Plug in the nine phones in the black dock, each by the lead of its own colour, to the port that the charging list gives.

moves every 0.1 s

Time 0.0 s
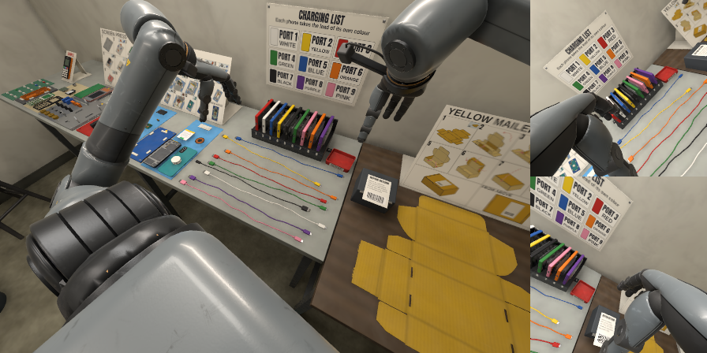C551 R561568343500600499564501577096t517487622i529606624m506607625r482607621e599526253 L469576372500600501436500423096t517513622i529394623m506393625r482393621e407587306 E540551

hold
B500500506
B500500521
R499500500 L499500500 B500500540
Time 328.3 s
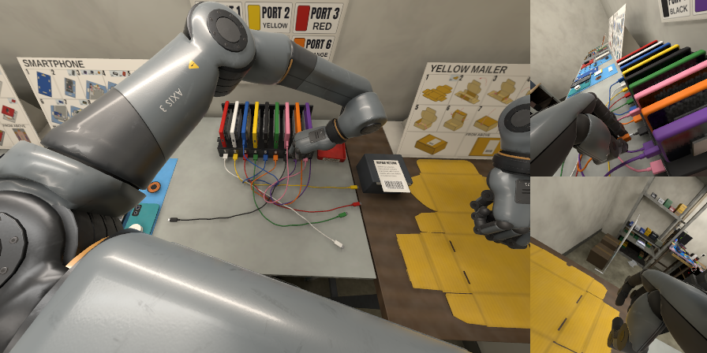C557 R614601284509600499488500401008t518529608i525564609m506544575r487540567e624523233 L528622349494598517600505508000t515464624i524448625m506449624r486457556e483536326 E518558

R508500495
hold
R501500500
hold
hold
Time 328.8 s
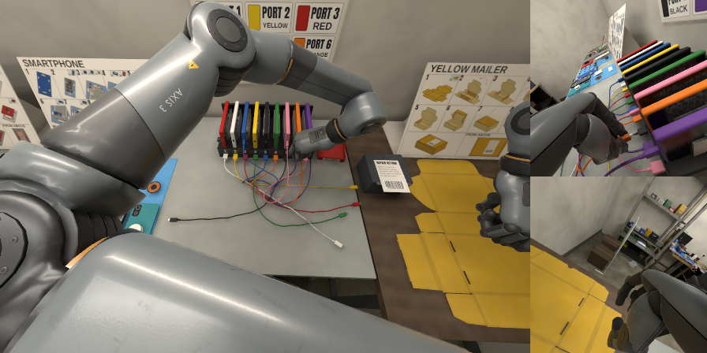C557 R616601283509600499488500401008t518529608i525564609m506544575r487540567e624523231 L528622349494598517600505508000t515464624i524448625m506449624r486457556e483536325 E518558

L499500505501501499500
L497499509502502497500
L497499510502502496500
L497499510501501497500
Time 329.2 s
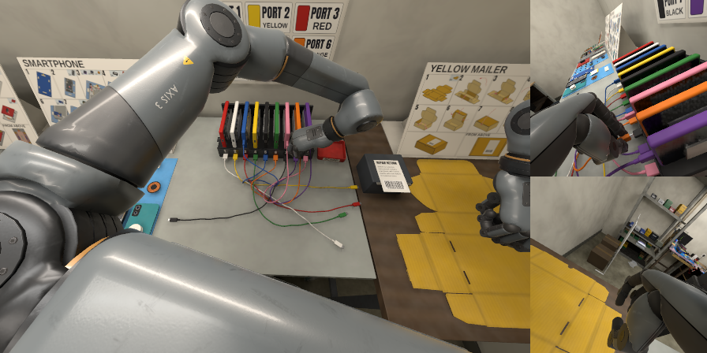C557 R616601283509600499488500401008t518529608i525564609m506544575r487540567e624523231 L528622352498598519600501506000t515464624i524448625m506449624r486457556e481535326 E518558

L499500508
L500500506
L500500505501500500500
L500500504
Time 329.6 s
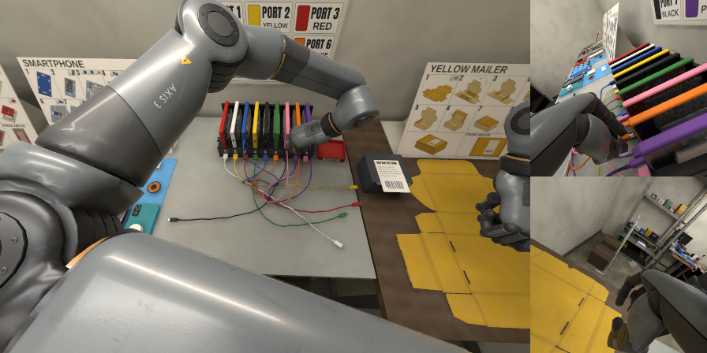C557 R616601283509600499488500401008t518529608i525564609m506544575r487540567e624523231 L527622355499598519600500506000t515464624i524448625m506449624r486457556e480535327 E518558

L500500503
L500500503
L500500504
L500500505t504474490i499516494m500511495
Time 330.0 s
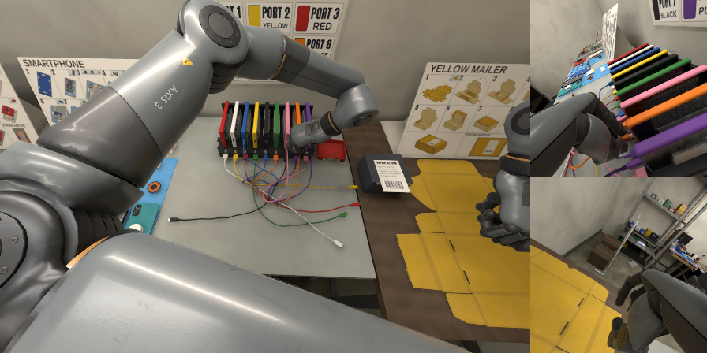C557 R616601283509600499488500401008t518529608i525564609m506544575r487540567e624523231 L528622357499598519600500506000t515464623i524448625m506449624r486457556e480536327 E518558

L500500506t505471488i499518493m500512494
L500500508t506468486i498519492m500514492
L500499509t506466484i498520491m500515491
L500499511
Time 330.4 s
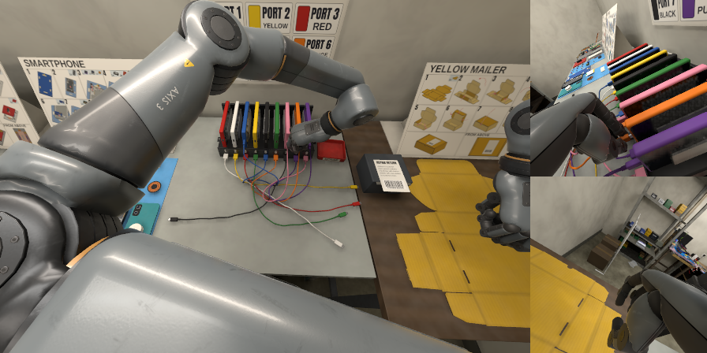C557 R616601283509600499488500401008t518529608i525564609m506544575r487540567e624523232 L528622358499598519600500506000t514464623i524448625m506449624r486457556e481536327 E518558

L500499512
L500499513
hold
hold
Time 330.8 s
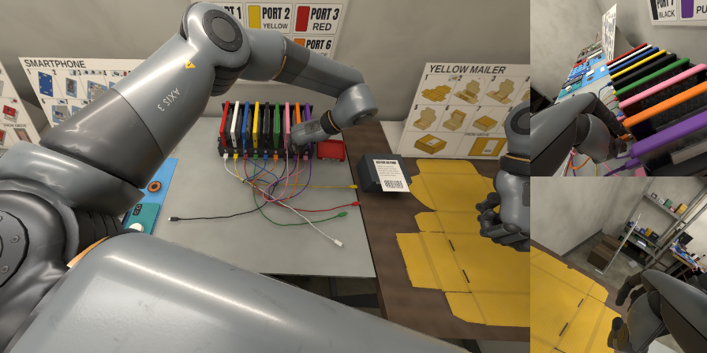C557 R616600283509600499488500401008t518529608i525564609m506544575r487540567e624523232 L528622358499598518600500506000t514463623i524447626m506448625r486457556e481537328 E518558

L500499504501500500500
L499499495500500500500
L500500488
L500500483
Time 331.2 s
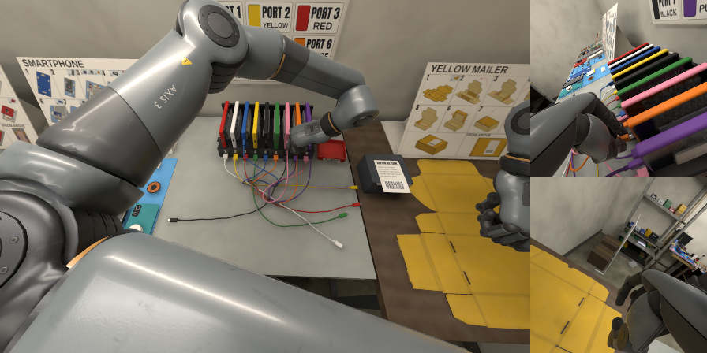C557 R616601283509600499488500401008t518529608i525564609m506544575r487540567e624523230 L527622355499598518600500506000t514462623i524447626m506449624r486457556e480535326 E518558

L500499483t506474490i499518493m500512494
R500499498 L500499486t506477491i499516494m500511495
L499500491
R499500501 L499501496t506475490i499516493m500511494
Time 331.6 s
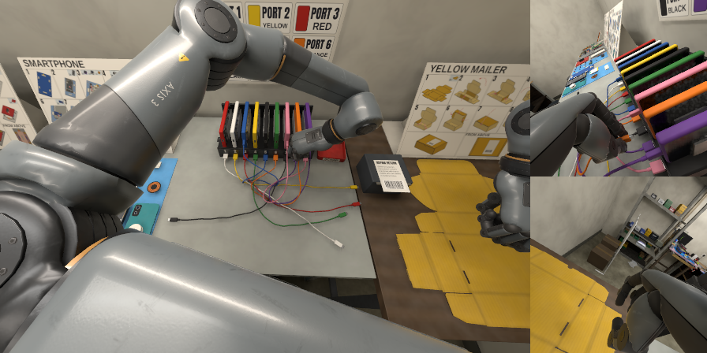C557 R616601283509600499488500401008t518529608i525564609m506544575r487540567e624523231 L527622349499598518600500505000t514463624i524448625m506450625r486457556e480534327 E518558

L499500499
hold
hold
hold
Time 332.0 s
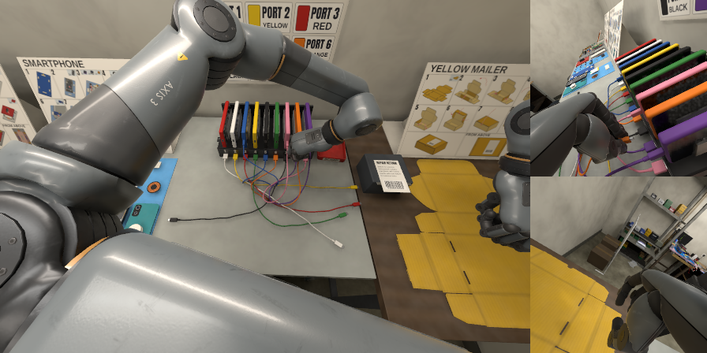C557 R616601283509600499488500401008t518529608i525564609m506544575r487540567e624523231 L527622349499598518600500506000t513465624i524450625m506450624r486457556e479534327 E518558

L500500501498493499500
L501500502496486497500
L501500502496484497500
L500500501496485498500
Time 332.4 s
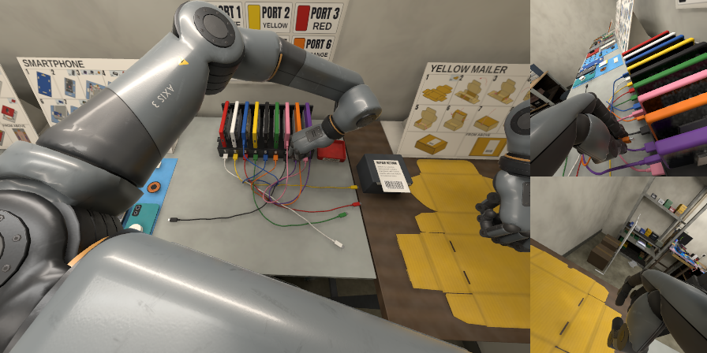C557 R616601283509600499488500401008t518529608i525564609m506544575r487540567e624523231 L527622349499599514598498522000t513465624i524450625m506450624r486457556e479537327 E518558

L500500500498491499500t507470488i499515493m500512493
L499500500t507471489
Lt506473490i499514494m500511494
hold
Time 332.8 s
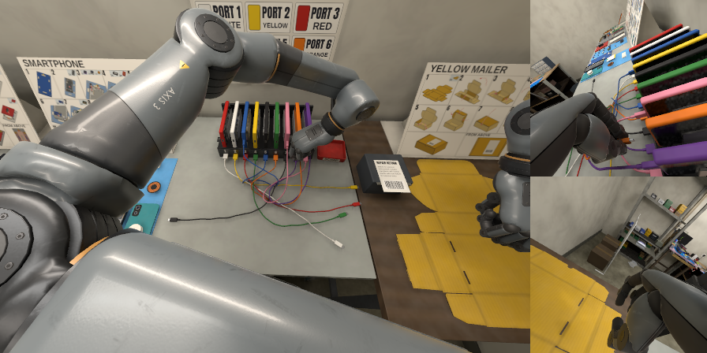C557 R616601283509600499488500401008t518529608i525564609m506544575r487540567e624523231 L527622349499599512595498530000t512465624i524452624m506451624r486457556e478538328 E518558

L500500501500500499500
L500500506499498498500
L499499510497496497500
L499499511497495496500
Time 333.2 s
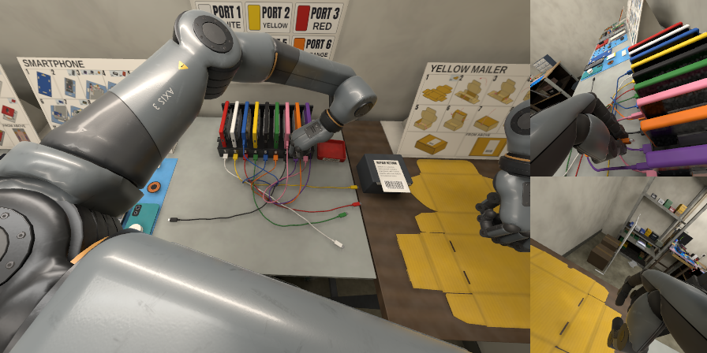C557 R616601283509600499488500401008t518529608i525564609m506544575r487540567e624523231 L527622351501600510594496533000t512465624i524452624m506451624r486457556e477539328 E518558

L499500511497496496500
L500500508
L500500506
L500500505
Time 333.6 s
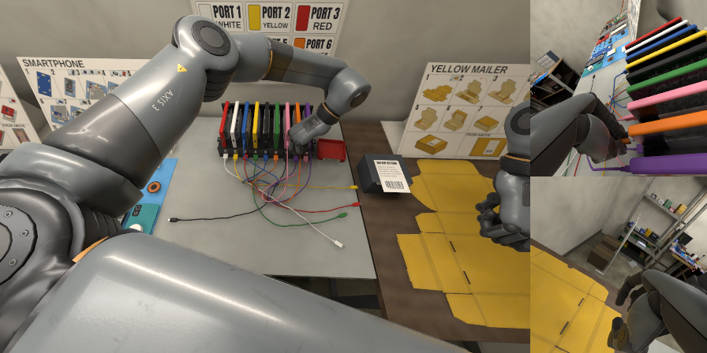C557 R616601283509600499488500401008t518529608i525564609m506544575r487540567e624523231 L527622355504600507593494536000t512465624i524452624m506451624r486457556e477541328 E518558

L500500504500499500500
L500499503
L500499503
L501500504t508469488i499515494m500512493
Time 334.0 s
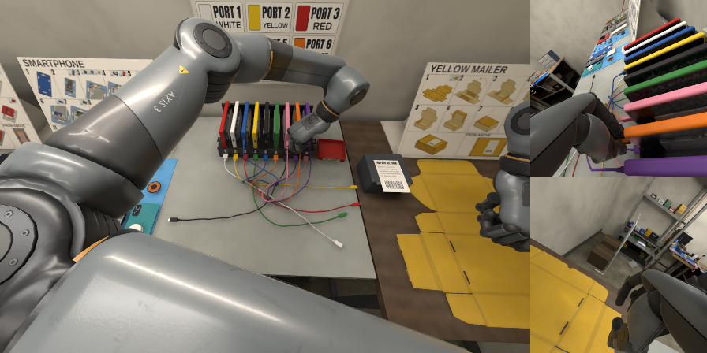C557 R616601283509600499488500401008t518529608i525564609m506544575r487540567e624523231 L527622357504600507593494537000t512465624i524451624m506451624r486457556e477541328 E518558

L501500505t508466486i499516493m500514492
L500500506t509464483i499518491m500515490
L499500507501500500500
L499500509
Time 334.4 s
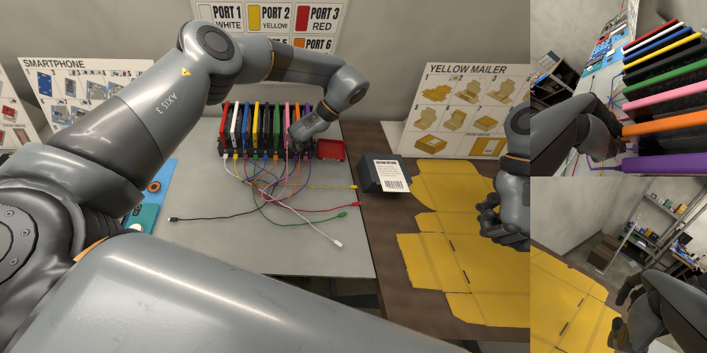C557 R616601283509600499488500401008t518529608i525564609m506544575r487540567e624523231 L527622358504600507593494537000t512463624i524449625m506449625r486457556e478542329 E518558

L500500510t509466484
L499499510
L499499511
hold
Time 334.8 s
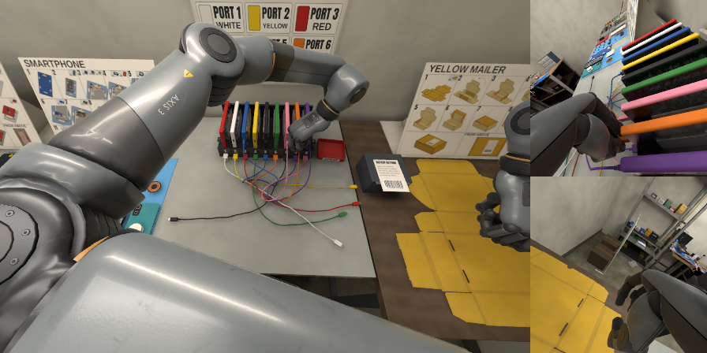C557 R616601283509600499488500401008t518529608i525564609m506544575r487540567e624523232 L528622359504600506593494536000t512461623i524448625m506448625r486457556e479542329 E518558

L499500511
L499500510
hold
Lt509468485i499518492m500517490
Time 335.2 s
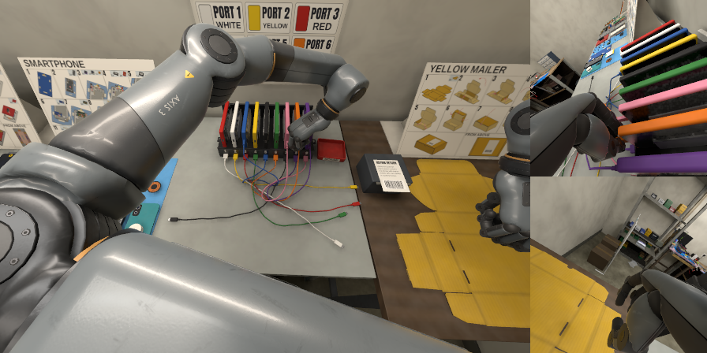C557 R616601283509600499488500401008t518529608i525564609m506544575r487540567e624523231 L528622359504600506593494536000t512461623i524448625m506448625r486457556e479543328 E518558

L500499504t508476490i499514494m500511493r500501503
L500499502500500499500t506493497i500501498m500500498r500503506
L500500501t505505500i501492500m500491500r500501506
R500500501 Lt504507500i501490500m500491500r500501506
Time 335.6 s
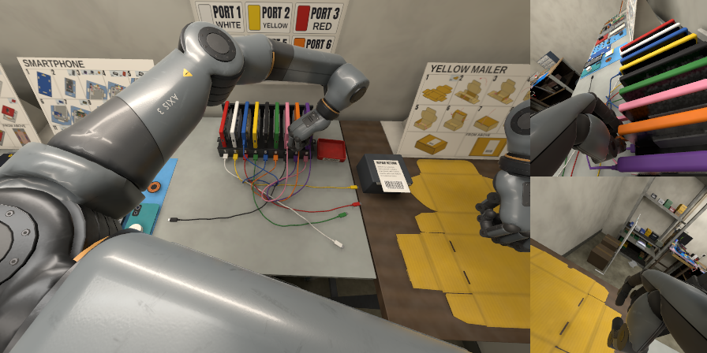C557 R616601283509600499488500401008t518529608i525564609m506544575r487540567e624523231 L528622359505600506593494536001t514462623i524445625m506445624r487460561e478542328 E518558

L499499501t504507501i501490500m500491500r500500505
Lt503507501i500496499m500494500
L501499500t502506501i500500499m500495500r500500502
Lt501506501m500498500
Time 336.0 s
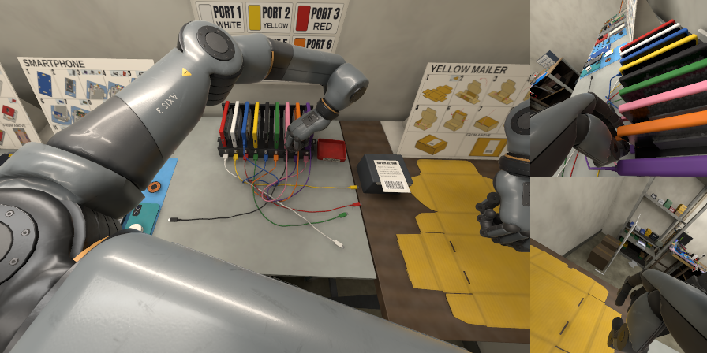C557 R616601283509600499488500401008t518529608i525564609m506544575r487540567e624523231 L528622359505600507593493536013t518467623i525438624m506436624r487460566e478542328 E518558

R501500500 Lm500502500
Lt500507500i500499500m500502500
L502496499
L501490497t500507501i500498501
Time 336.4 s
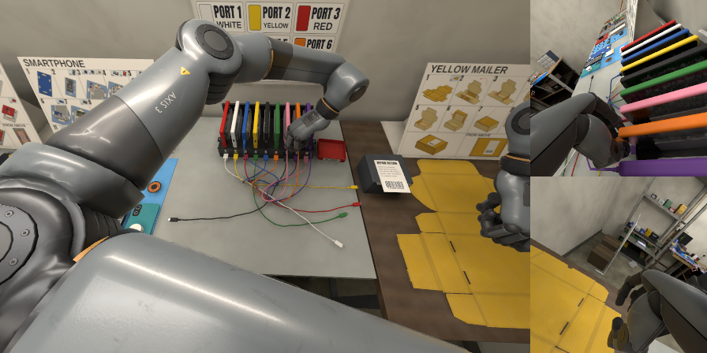C557 R616600283509600499488500401008t518529608i525564609m506544575r487540567e624523231 L528621358505600507593493537015t518469623i525437624m506437624r487460567e478542328 E518558

L500482490t499507501
L498477482500500500500
L492477475502501495500t499498500i500501500
L487479470503503490500t499496500
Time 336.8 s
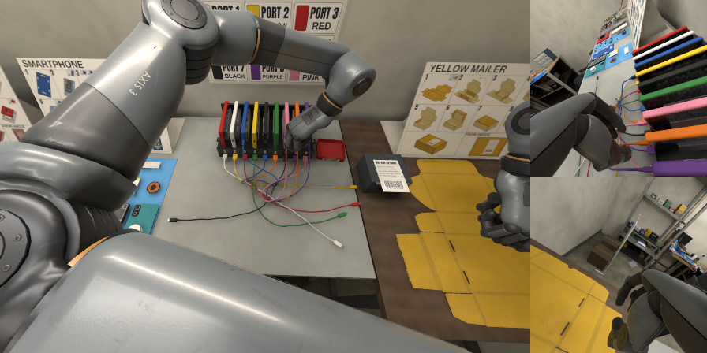C557 R616601283509600499488500401008t518529608i525564609m506544575r487540567e624523231 L525611350510599509593487535020t517473624i525437625m506437624r487460567e470533330 E518558

R498499500 L483483467505505485500t500495500e449471503
L482487465506505481500t500497500e444474499
L481490464506505480500
L480494464506506479500
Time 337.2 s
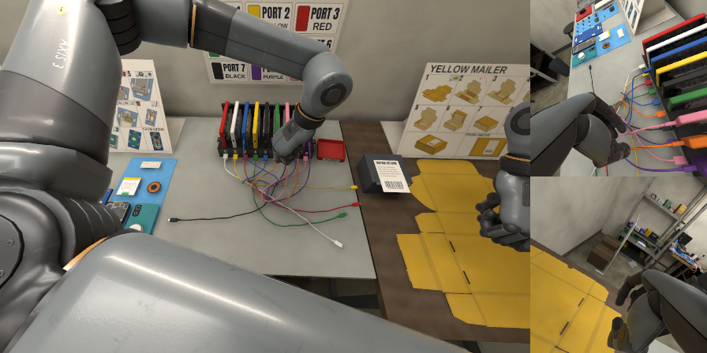C557 R616601283509600499488500401008t518529608i525564609m506544575r487540567e624523231 L519606336538591517588458525016t517469624i525437625m506437624r487460567e447523330 E518558

L479496464506506479500
L480498466506506480500
L482500471506506481500
L486501477505506482500
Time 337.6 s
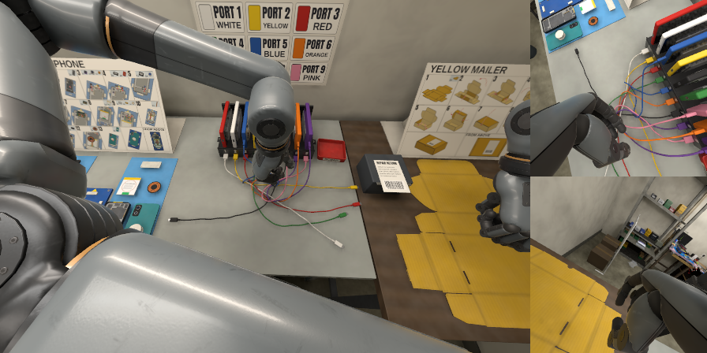C557 R616601283509600499488500401008t518529608i525564609m506544575r487540567e624523231 L512605322565573521572432512016t517469624i525437625m506437624r487460567e423521323 E518558

L491501484504504486500
L494501490502502491500
hold
L499500499500501499500
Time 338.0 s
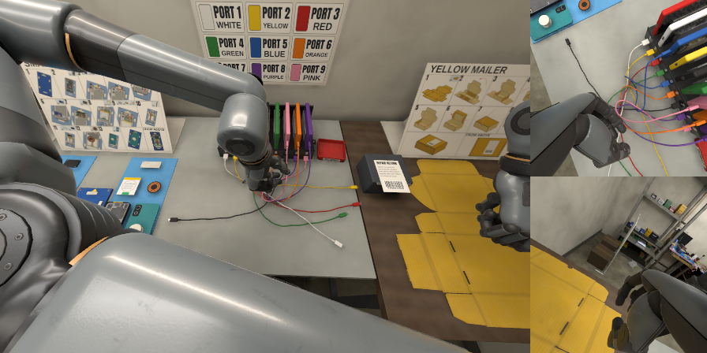C557 R616601283509600499488500401008t518529608i525564609m506544575r487540567e624523231 L510604319574564521564424507016t517469624i525437625m506437624r487460567e413522318 E518558

hold
L500500500
R499499500
R497495501
R492491503
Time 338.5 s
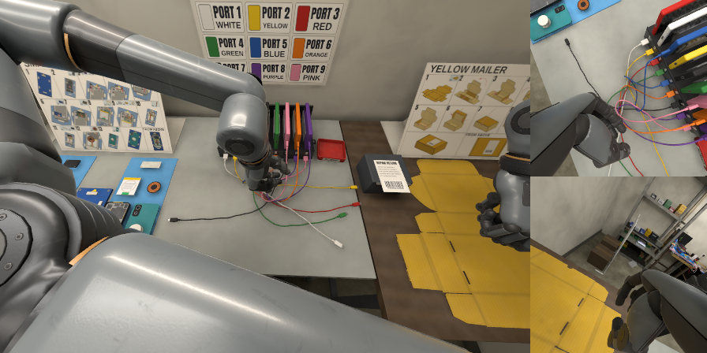C557 R615600283509600499488500401008t518529608i525564609m506544575r487540567e624523231 L510604319574564520564423507016t517469624i525437625m506437624r487460567e413522317 E518558

R479495508500499501500e497495512
R466503514500499502500
R459513517500499504500
R457520518499498506500
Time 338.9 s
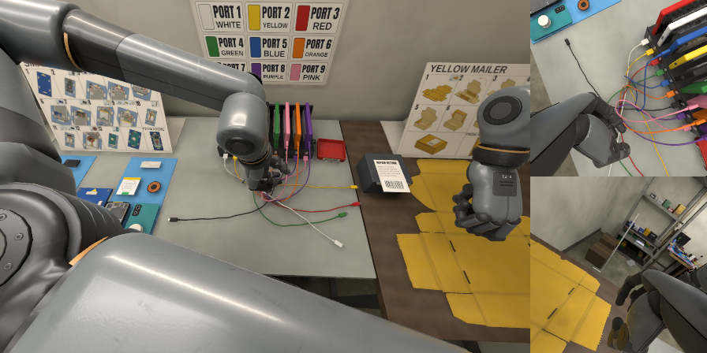C557 R603601288506600499490499401008t518529608i525564609m506544575r487540567e623522239 L510604319574564520564423507016t517469624i525437625m506437624r487460567e413522317 E518558

R457523518499497507500
R458525517500497507500
R458527516500498507500e490512535
R458527517500498507500
